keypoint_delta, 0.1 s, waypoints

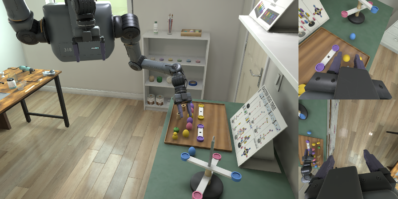R -248 294 907, 0 100 0, -99 0 -17, 94. L 196 681 1060, 15 68 -72, -98 0 -20, 41. Base. Camera 816, -1 48 88, 100 1 0

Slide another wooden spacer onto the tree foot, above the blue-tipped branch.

R500500500500501500500501500 L501515597478501507480502492 B500500500
